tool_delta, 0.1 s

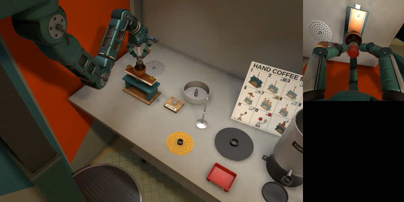R -74 769 964, 0 100 0, -83 0 -56, 30, tips 0 -23 151, 20 12 152, -21 12 152. Base. Camera 1774, -2 75 66, 100 2 0

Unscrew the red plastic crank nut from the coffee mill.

R499501500500500530503t500499501i502501501m498501500 B500500500
